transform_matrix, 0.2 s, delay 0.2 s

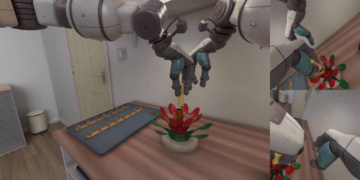R 910 37 220, 0 1 -100, 58 82 1, 38, tips 21 28 153, 34 87 154, 9 87 154. L 786 53 206, 0 0 -100, -99 15 0, 9, tips 22 -44 153, 34 -74 154, 9 -74 154. Base. Camera 348 -147 323, 70 68 -23, 68 -73 -7
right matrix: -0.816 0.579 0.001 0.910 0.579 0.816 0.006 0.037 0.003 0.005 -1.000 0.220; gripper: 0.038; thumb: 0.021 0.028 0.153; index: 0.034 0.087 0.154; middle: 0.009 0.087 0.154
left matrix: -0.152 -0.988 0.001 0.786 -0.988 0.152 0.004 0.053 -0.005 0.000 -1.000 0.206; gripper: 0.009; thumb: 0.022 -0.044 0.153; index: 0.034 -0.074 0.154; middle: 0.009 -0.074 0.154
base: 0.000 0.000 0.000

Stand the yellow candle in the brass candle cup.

right matrix: -0.816 0.579 0.000 0.911 0.579 0.816 0.005 0.037 0.003 0.005 -1.000 0.220; gripper: 0.039
left matrix: -0.152 -0.988 0.016 0.781 -0.988 0.152 0.011 0.055 -0.014 -0.014 -1.000 0.198; gripper: 0.000; thumb: 0.024 -0.068 0.144; index: 0.032 -0.062 0.150; middle: 0.008 -0.061 0.148
